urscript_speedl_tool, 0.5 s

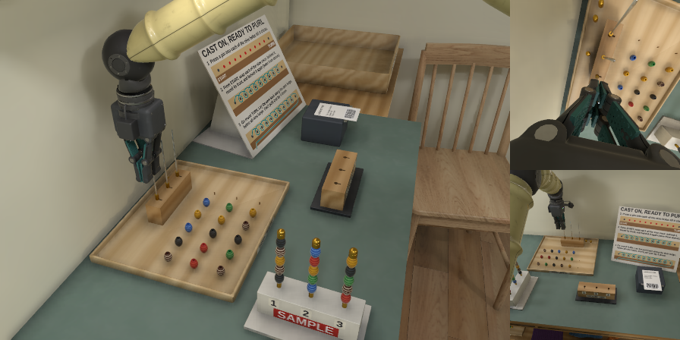R -214 502 731, 0 100 0, 94 0 -33, 1. Base. Camera 1443, 0 57 82, 100 0 0

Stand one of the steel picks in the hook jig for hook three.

speedl(in_tool([0.006, 0.006, -0.157, 0.00, 0.00, 0.00]), a=5)
rq_move(255)
set_base([0.000, 0.000, 0.000])
